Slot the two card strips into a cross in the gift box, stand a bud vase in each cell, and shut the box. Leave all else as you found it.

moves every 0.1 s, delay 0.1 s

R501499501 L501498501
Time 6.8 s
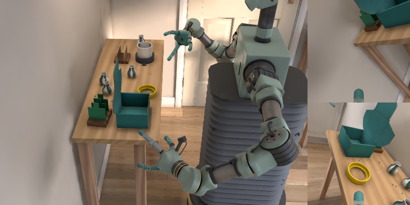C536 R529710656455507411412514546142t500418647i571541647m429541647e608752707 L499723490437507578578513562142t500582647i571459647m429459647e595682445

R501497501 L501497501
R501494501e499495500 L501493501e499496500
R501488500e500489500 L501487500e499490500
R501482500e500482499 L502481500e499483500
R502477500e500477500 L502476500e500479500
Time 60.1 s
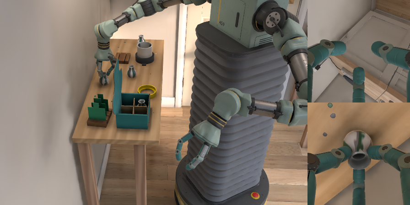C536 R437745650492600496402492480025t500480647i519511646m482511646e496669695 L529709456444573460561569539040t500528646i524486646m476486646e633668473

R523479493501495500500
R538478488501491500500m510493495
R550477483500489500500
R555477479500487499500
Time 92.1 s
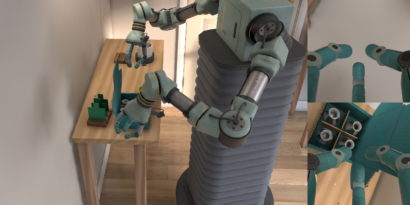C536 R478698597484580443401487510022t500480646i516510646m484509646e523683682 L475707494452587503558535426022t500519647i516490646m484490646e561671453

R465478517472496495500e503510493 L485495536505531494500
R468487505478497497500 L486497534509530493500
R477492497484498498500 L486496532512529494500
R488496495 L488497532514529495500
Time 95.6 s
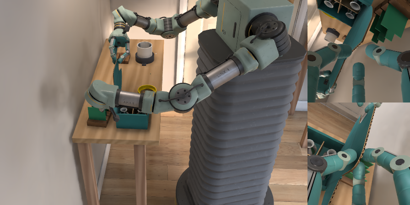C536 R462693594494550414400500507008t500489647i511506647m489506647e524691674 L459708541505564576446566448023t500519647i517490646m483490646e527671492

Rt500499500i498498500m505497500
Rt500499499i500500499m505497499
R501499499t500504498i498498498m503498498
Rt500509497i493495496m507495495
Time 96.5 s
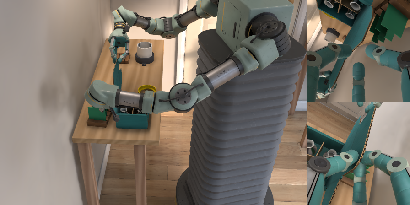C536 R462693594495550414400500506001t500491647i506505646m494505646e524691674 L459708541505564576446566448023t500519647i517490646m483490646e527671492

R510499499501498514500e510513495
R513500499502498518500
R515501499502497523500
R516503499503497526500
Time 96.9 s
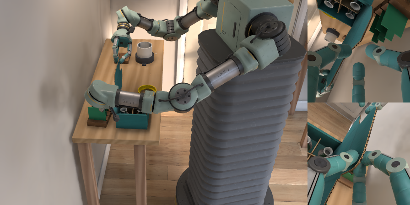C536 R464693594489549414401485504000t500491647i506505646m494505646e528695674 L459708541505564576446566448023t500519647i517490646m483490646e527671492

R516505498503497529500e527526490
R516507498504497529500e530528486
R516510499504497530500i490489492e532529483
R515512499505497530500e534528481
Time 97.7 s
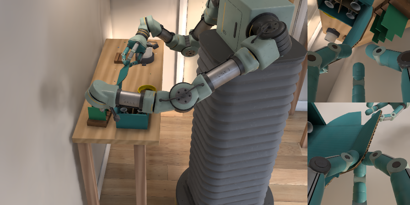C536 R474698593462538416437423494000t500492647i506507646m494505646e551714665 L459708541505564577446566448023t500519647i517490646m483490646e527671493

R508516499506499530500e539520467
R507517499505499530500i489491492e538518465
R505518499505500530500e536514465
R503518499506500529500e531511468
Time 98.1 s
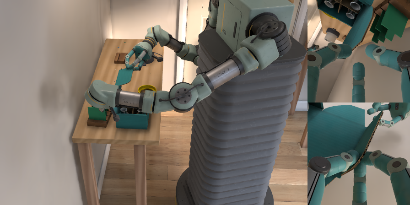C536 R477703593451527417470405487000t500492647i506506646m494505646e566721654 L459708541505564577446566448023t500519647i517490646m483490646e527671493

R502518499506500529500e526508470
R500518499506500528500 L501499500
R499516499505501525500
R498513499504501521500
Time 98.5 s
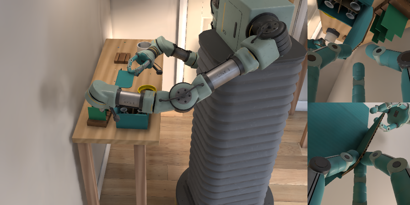C536 R478709593443512418507402480001t500492647i506507646m494506646e577724644 L459708541505564577446566448023t500519647i517490646m483490646e527671493

R499510499503501516500
R499507499502501511500
R500504499502501506500
R500502499501500502500t500509495i491492494m510492494
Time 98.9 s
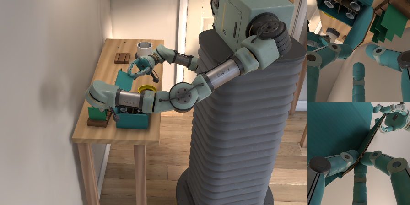C536 R477712593441502420529407476001t500491647i506507646m494506646e581725638 L459708541505564577446566448023t500519647i517490646m483490646e527671493

R501499499500500497500t500504498i497497498m504497498
R501496499499499491500t500499500i501500500m499500500
R502492499498499485500t500498500i502501500m498501500e491499512
R503488499497499480500t500497500i503501500m497501500e487498516
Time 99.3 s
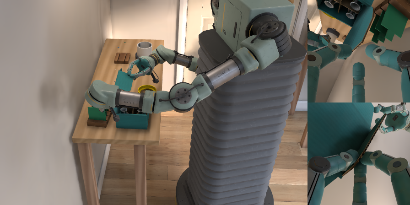C536 R477712593440503420527407476003t500490647i506507646m494506646e581725639 L459708541505564577446566448023t500519647i517490646m483490646e527671493

R503485500496499476500t500496500i503502500m496502500e484497520
R502484500495500475500t500491500i510504500m491504500
R501485501495500476500i512503500m489503500
R500486501495500477500t500495499i512502500
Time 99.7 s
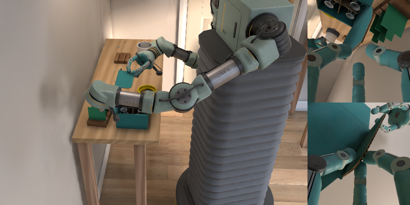C536 R478708593444516419500402481013t500485647i510510646m489509646e576724646 L459708541505564577446566448023t500519647i517490646m483490646e527671493

R500489500496500482500i509500501m497500501
R500491500497500487500
R501495499498500493500
Ri501499501
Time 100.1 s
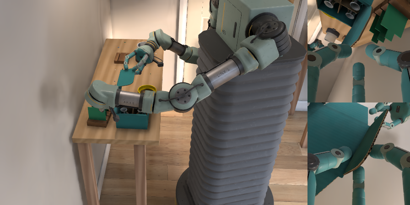C536 R477705593449525418476404486028t500480646i522512646m482510647e569722653 L459708541505564576446566448023t500519647i517490646m483490646e527671492

R501498500i499499500
Ri498499500
Ri498499500
R501499500i497499500
Ri497498500
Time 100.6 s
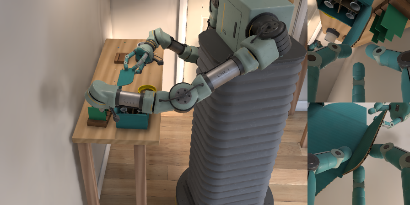C536 R477704593450526417473405487027t500480646i521511647m483510647e568721654 L459708541505564577446566448023t500519647i517490646m483490646e527671492

Ri496498500
hold
Ri497498499
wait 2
R506497509e502499505
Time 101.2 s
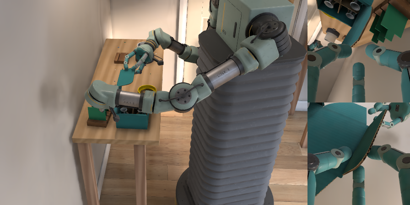C536 R477704593450526417473405487025t500480646i518510647m483510647e568721654 L459708541505564577446566448023t500519647i517490646m483490646e527671492

R511494518501499501500e505496515
R511493526508495504500e498489531
R507493528515490507500e485482543
R497496528520485511500e470475547
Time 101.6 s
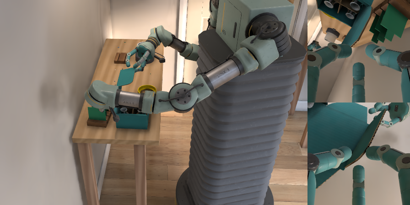C536 R480703598451527417475405483024t500480646i517510647m483510647e570720660 L459708541505564577446566448023t500519647i517490646m483490646e527671492

R487500526522481512500e460471543
R480501524522478513500e454469535
R477502523521477513500i500501500
R477502523520475513500
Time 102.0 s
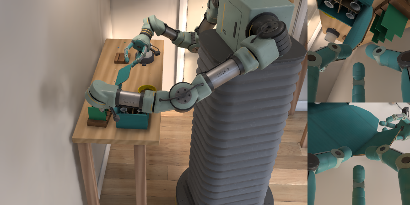C536 R476703609464543417496411455024t500480646i517509646m483510647e557710676 L459708541505564576446566448023t500519647i517490646m483490646e527671493

R478503522518474513500
R480504518516474512500
R483506513513475511500
R488506506509480509500e469486491
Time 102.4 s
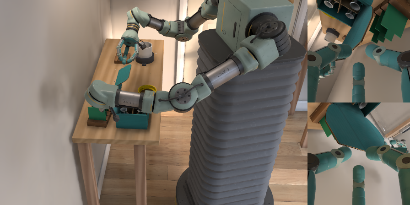C536 R468706617483558420528425440024t500480646i517510646m483510647e541698683 L459708541505564576446566448023t500519647i517490646m483490646e527671492

R493505501506486506500
R498502498503492503500
R500500498
hold
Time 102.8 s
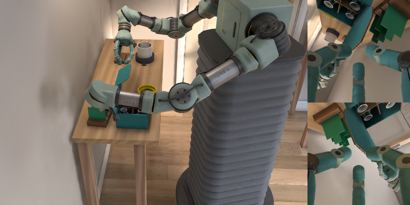C536 R464708618494564423547434441024t500480646i517510646m483510647e533694681 L459708541505564576446566448023t500519647i517490646m483490646e527671492

hold
hold
R500502493 L502503505
R498506487 L502508510
R498511482501500499500 L503513515
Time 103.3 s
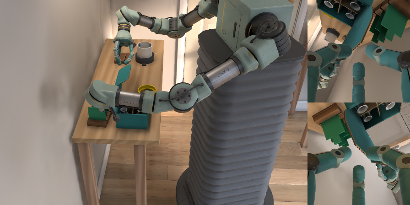C536 R464709618494564423548434441024t500480646i517510646m483510647e532694680 L459708542505564576446566448023t500519647i517490646m483490646e527671493

R499512481t500503500i497498500m505497499 L503514516t500496500i497502500m503502500
R500512483t500504500i496497500 L503513515500500501500t500495500i496503500m504502500
R500509486t500504500m505497499 L503509513t500495500m504503500
R501505492t500504500i496497500m504498500 L503505508t500495500i496503500m504503500
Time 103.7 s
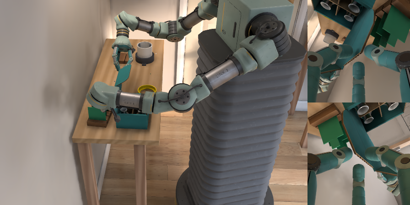C536 R463713611495565424547434441018t500482646i515509647m486508647e531697675 L459714548505564577446566448018t500516647i515491647m485491647e527674496

Rt500504500i496498500m504498500 Lt500495500i496502500m504503500
R502499498t500504500i496498500m504498500 Lt500495500i496502500m505502500
Rt500504500i495498500m504498500 Lt500495500i495502500m505502500
Rt500504500i497499500m504498500 Lt500494500i499500500m505503500
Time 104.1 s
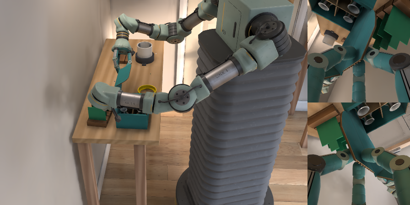C536 R463715610495565424547434441008t500487646i511506647m490506646e531698673 L459715550504564576446566448007t500511647i511494647m490494647e528675498

Rt500504500i500500499m499500500 Lt500499499m505503499
Rt500505500i500500499m499501500 Lt500497498i495503497m504502498
Rt500505500 Lt500494496i489507494m508504495
Rt500502498i496498498m504498498 Lt500490495i485509492m511506492
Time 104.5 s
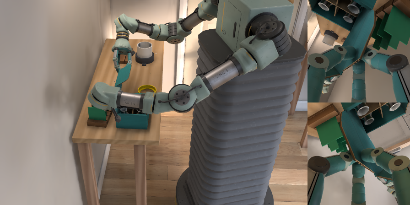C536 R463715609495565424547434441005t500491647i511506647m491505647e531698673 L459715550504564576446566448003t500509647i511494647m493496647e528675498

Rt500504497i491495496m509495496 Lt500490495i486508492m512506492
Rt500507495i486492492m513493493
Rt500509495m512493493 Lt500490495
R502498500500501500500t500505497i491495495m507496496 L503498499500499500500
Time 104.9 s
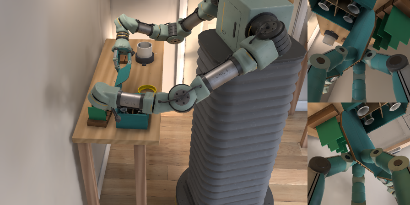C536 R463715609495565424547434441001t500493646i509505646m494503646e531698673 L459715550504564576446566448000t500507646i509495647m494497646e528675498

R503498500500504500500t500505497 L504498499500496499500
R506499499499509499500 L507498499500491498500
R510499498499515497500e518513500 L510498498500485497500
R513499497498521496500e525517499 L514498499501480496500
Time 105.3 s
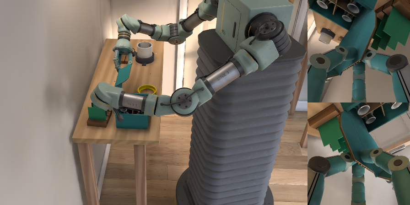C536 R464715609490564424542434438001t500492646i510505646m494503646e533699674 L460715550500565576451567444000t500507646i509495647m494497646e530677495

R516499495498525495500e530520497 L517498501502475495500
R517499493497528495500e533521494 L518499503503472494500
R517500491496530495500t500508496i489494494m509496495e533523488 L518499506504471494500e534527483
R516500488495530495500i487494493m510495494e533525481 L517499509505470494500e532526490
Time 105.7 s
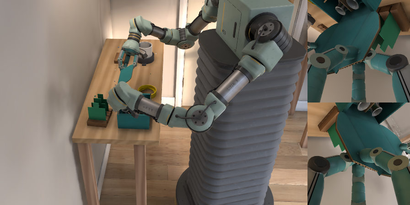C536 R469715608470564429516430430001t500492646i510504646m494503645e544706674 L465716550479564574476570433000t500507647i510496647m495497646e542687485

R515500486494530496500t500509495e531526472 L516499512505470495500e531526496
R513500484493530497500e531527462 L516500514506470496500
R512501483493531498500e532528451 L515500515507470497500
R512502482493531498500e533527440 L514501516507470498500
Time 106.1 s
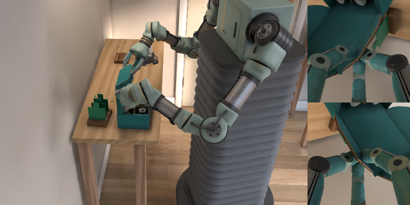C536 R473715605447561441486425435001t500492646i509505646m494502645e557715666 L470716553456562565507575434000t500507647i510495647m494497646e554696481

R511502481492530500500e536525430 L512502517508470500500
R510504480492529502500e541519425 L512503517508471502500
R514508482493525506500 L515507515508475506500
R518512485495520511500 L519512511507480510500i485508491
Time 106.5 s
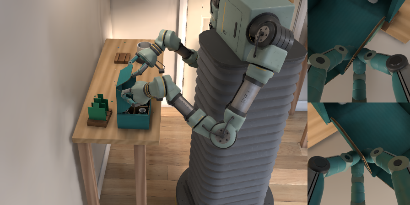C536 R476716599427555460465419453002t500493645i510506647m493502645e571724643 L474716558433556550529581448001t500507647i510495648m494498646e565709490

R522518490498512515500 L523518507505489515500
R523523493500504518500 L523522503503496518500
R521527496503497519500 L521526500500502519500
R519529498504494519500 L519529499499505519500
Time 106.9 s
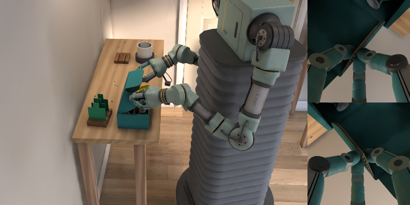C536 R484721597413538470475412460002t500493645i510507647m493502646e595724632 L482721559418538543518588457001t500507646i511495648m494497646e585720500

R515530500504493518500 L515530498498507518500
R513528500504493517500 L512528498498506517500
R510524500503494514500m512496493 L509524498499505514500
R508518500502496510500 L508519499499504510500
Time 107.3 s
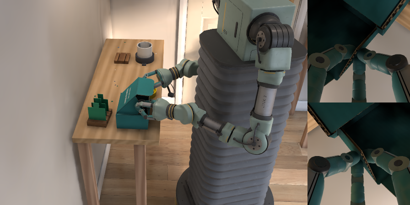C536 R489731597408519465499411454002t500493645i510507647m493502646e608720643 L487730558414519548495589455002t500507646i512495648m494497646e597720495

R505511499501497506500 L505511500499503506500
R502505499501498502500t500508496m511496494 L502504500499501502500m511506493
R500499499501498499500t500502498i492495494m505499496 L500499500499501498500t500498497i489504493m505502496
R499495500501498496500t500491501i502501498m495505500 L499495499499501496500t500509500i500498497m494496500
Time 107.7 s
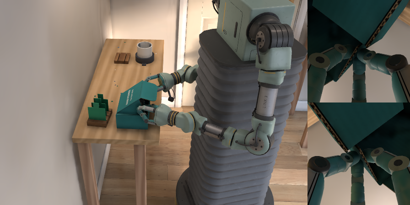C536 R490734598408513463506412453002t500493645i511506647m493502645e609719646 L488734558414513550487588455002t500506646i512495648m494497646e599720494

R498492501501498495500t500484501i509505499m487510501 L498492498498502495500t500516501i508494499m487492501
R498491502501498494500t500484502i510506500m487510502 L497491498498502495500t500515501i510493499m486490501
R498491502501498495500t500491501i509505501 L498490497498502495500i509494500m490493501
R498492502500498496500t500497500i504502501 L499491498499502496500t500504500i504498500m495497501
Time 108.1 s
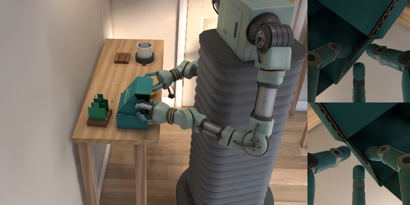C536 R490732598410519461502412452027t500477647i519511646m482511646e607719649 L487732557416519551492588453027t500522647i519489646m482490646e597718491

R499494502500499497500m498501500
L500497500500501499500
hold
R501499500
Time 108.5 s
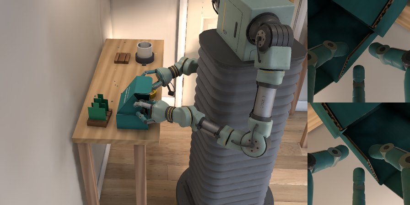C536 R489730598411523460499412452032t500476647i521512647m479512646e605719652 L487730557418522553494588453033t500524647i521488646m479488647e594716487

hold
hold
Lm501500500
hold
L500499501
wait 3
L509496500
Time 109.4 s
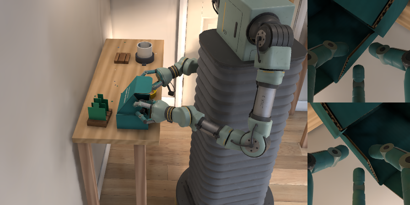C536 R489730598411523460499412452032t500476646i521512647m479512646e605719652 L486730557418522553494588453032t500524647i521488646m479488647e594716487

L518494499
L527492496
L529492492
L524492480
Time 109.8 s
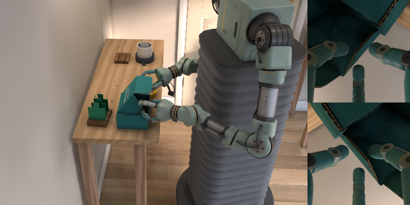C536 R489730598411523460499412452032t500476646i521512647m479512646e605719652 L493729556418522553494588453032t500524647i521488646m479488647e599716487

L516494469
L509496468
L506497475
L503498487
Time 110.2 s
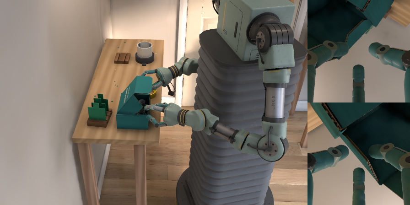C536 R489730598411523460499412452032t500476646i521512647m479512646e605719652 L499727546418522553494588453032t500524647i521488646m480488647e605712478

L502498495
hold
hold
hold
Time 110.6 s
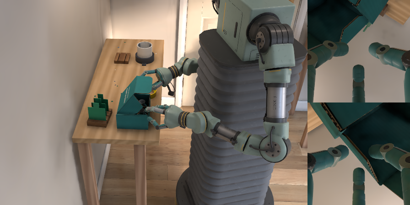C536 R489730598411523460499412452032t500476646i521512647m479512646e605719652 L499727543418522553494588453032t500524647i521488646m480488647e606710474

hold
Le496497496
Le492494491
Le490492488
Le489491487
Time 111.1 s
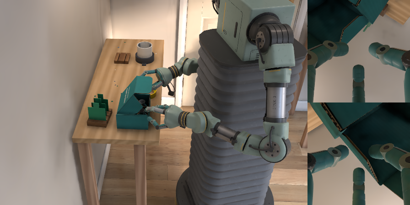C536 R489730598411523460499412452032t500476646i521512647m479512646e605719652 L499727544418522553494588453032t500524647i521488646m480488647e605709473

Le489491488
Le488490488
Le488490488
Le487489488
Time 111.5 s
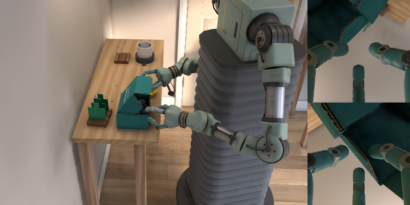C536 R489730598411523460499412452032t500476646i521512647m479512646e605720652 L499727543418522553494588453032t500524647i521488646m480488647e602706468

Le486489488
Le485488488
Le484487488
Le485488490
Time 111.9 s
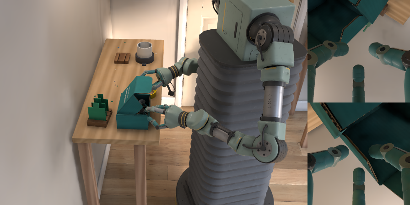C536 R489730598411523460499412452032t500476646i521512647m479512646e605720652 L499727543418522553494588453032t500524647i521488646m480488647e597702464

hold
hold
hold
R510496500 L501490503500499495500t500502500i501499500m498499500
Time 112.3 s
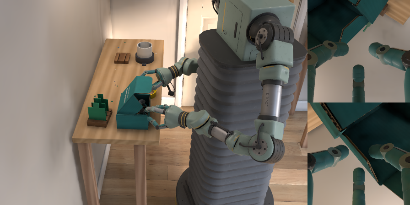C536 R489730598411523460499412452032t500476646i521512647m479512646e605720652 L499727543418522553494588453032t500524647i521488646m480488647e593699461

R520494500 L501481506501497488500t500510500i508495500m491495500
R527492502 L500470509501495481500t500518500i516491500m484491500e450464482
R528492505 L501465511500494476500t500524500i521488500m479488500e438456486
R526493518 L499461514500492473500t500519500i518490500m482490500e426450494
